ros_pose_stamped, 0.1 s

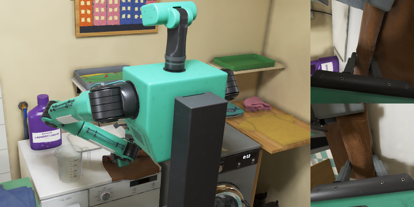R 487 -69 34, -36 13 -92, 93 0 -37, 52. L 492 39 31, 82 2 -57, -57 2 -82, 29. Base. Camera -1005 691 991, 80 -47 -38, -49 -87 5
right_pose: {position: {x: 0.4872, y: -0.0694, z: 0.0344}, orientation: {x: -0.702, y: -0.684, z: 0.086, w: 0.178}}
right_gripper: {position: 0.0518}
left_pose: {position: {x: 0.4920, y: 0.0394, z: 0.0307}, orientation: {x: -0.625, y: 0.627, z: -0.319, w: 0.339}}
left_gripper: {position: 0.0295}
base: {forward: 0.0000, left: 0.0000, turn_left: 0.000}

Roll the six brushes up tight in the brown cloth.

right_pose: {position: {x: 0.4857, y: -0.0687, z: 0.0320}, orientation: {x: -0.698, y: -0.675, z: 0.115, w: 0.209}}
right_gripper: {position: 0.0507}
left_pose: {position: {x: 0.4917, y: 0.0392, z: 0.0308}, orientation: {x: -0.625, y: 0.626, z: -0.320, w: 0.339}}
left_gripper: {position: 0.0269}
